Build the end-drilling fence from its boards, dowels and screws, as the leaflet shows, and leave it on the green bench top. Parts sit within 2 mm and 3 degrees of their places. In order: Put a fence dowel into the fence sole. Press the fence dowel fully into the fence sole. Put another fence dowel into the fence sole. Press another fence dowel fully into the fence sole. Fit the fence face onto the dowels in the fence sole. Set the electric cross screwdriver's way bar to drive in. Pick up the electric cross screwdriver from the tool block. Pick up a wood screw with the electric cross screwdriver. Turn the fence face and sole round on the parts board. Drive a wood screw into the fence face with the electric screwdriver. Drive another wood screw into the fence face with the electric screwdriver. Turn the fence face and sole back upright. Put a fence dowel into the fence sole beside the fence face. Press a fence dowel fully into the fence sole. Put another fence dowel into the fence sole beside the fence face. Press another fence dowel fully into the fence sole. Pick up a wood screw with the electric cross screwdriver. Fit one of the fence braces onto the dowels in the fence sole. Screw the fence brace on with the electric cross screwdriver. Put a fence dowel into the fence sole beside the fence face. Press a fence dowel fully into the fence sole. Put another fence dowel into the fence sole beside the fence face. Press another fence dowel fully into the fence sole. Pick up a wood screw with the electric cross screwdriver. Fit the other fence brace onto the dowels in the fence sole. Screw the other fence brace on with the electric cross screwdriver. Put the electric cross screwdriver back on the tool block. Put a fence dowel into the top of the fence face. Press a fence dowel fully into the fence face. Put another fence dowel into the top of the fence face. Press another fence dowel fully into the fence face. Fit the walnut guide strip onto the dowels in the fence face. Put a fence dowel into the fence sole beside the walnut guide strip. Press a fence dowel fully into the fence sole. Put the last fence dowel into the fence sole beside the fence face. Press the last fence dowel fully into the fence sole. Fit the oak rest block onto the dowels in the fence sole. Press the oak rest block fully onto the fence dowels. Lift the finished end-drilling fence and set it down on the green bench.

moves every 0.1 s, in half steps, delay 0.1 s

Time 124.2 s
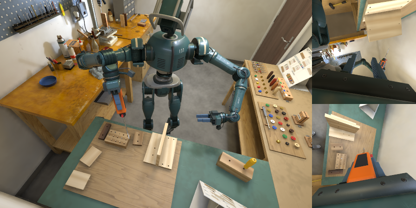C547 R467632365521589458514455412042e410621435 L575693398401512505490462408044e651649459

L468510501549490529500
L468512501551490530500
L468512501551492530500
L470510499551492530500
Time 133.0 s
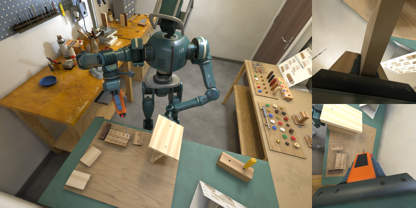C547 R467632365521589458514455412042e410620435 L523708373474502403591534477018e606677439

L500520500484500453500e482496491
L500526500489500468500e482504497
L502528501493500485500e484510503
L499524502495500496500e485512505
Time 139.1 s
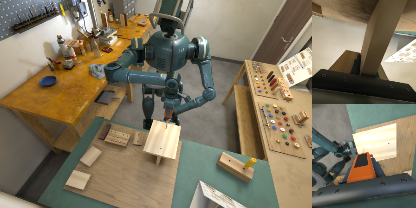C547 R526660383501600499476499403042e455617406 L523717373474500403597501474018e600678438

R498540499504500501500
hold
hold
hold
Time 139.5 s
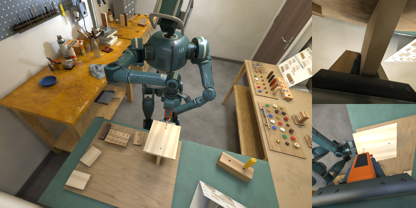C547 R526661383501600499476499403042e455617405 L523717373474500403597501474018e601678438

R500540500
hold
hold
hold
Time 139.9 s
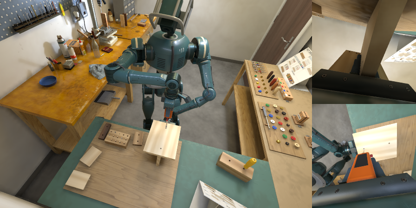C547 R526661383501600499476499403042e455618405 L523717373474499403597501474018e601678438

R498540499
hold
hold
hold
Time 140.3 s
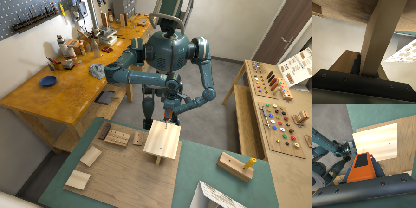C547 R526661383501600499476499403042e455618405 L523717373474499403597501474018e601678438

R500538500
R500540500
hold
hold
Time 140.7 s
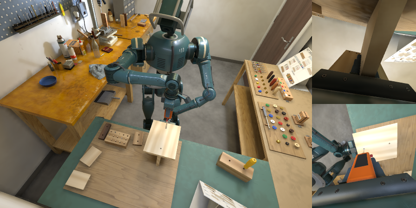C547 R526662383501600499476499403042e455618405 L523717373474499403597501474018e601678438

hold
R498540499
hold
hold
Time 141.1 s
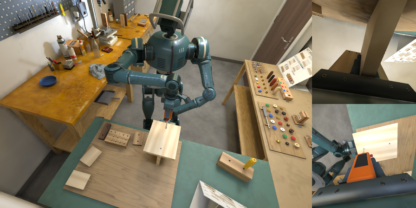C547 R526662383501600499477499403042e455618405 L523717373474499403597501474018e601678438

R500540500
hold
hold
R498540499
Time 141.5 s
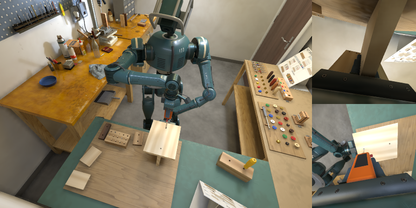C547 R526663383501600499477499403042e455618405 L523717373474499403597501474018e601678438

hold
R498540499
hold
R500540500
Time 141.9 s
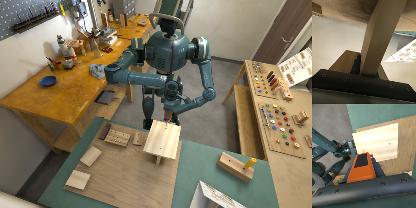C547 R526663383501600499477499403042e455619405 L523717373474499403597501474018e601678438

hold
hold
R498540499
R498540499
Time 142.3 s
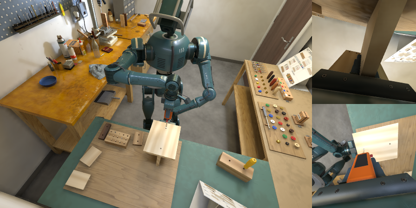C547 R526663383501600499477499403042e455619405 L523717373474499403597501474018e601678438

hold
R498540499
R498540499
hold
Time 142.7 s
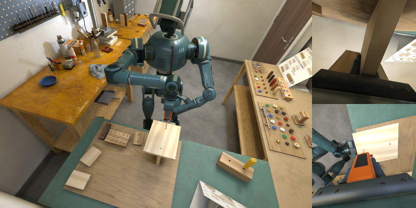C547 R526664383501600499477499403042e455619405 L523717373474499403597501474018e601678438

hold
hold
hold
R500538500
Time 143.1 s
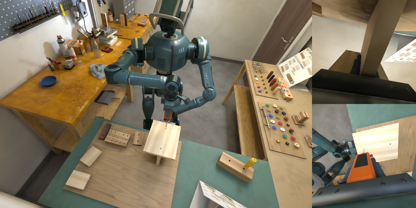C547 R526664383501600499477499403042e455619405 L523717373474499403597501474018e601678438

hold
R498540499
R498540499
R498540499
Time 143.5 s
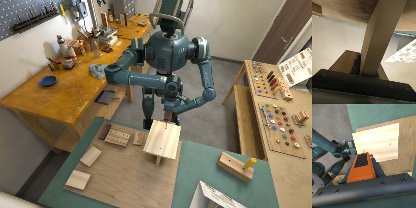C547 R526664383501600499477499403042e455619405 L523717373474499403597501474018e601678438

hold
R498540499
R498540499
R498540499
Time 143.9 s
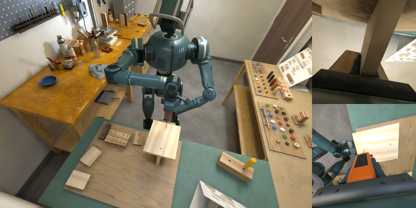C547 R526664383501600499477499403042e455619405 L523717373474499403597501474018e601678438

R498542499
hold
hold
hold
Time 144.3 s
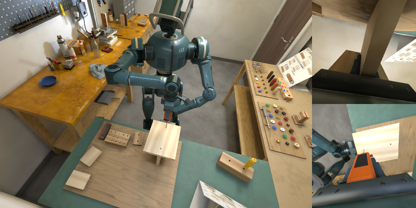C547 R526665383501600499477499403042e455619405 L523717373474499403597501474018e601678438

hold
R498540499
R498540499
R498540499
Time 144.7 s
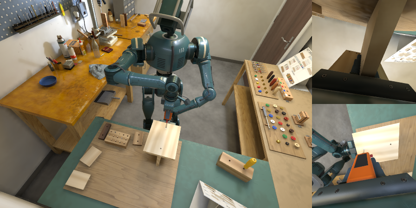C547 R526665383501600499478499403042e455620405 L523717373474499403597501474018e601678438

R498540499
R498540499
R498540499
R498540499
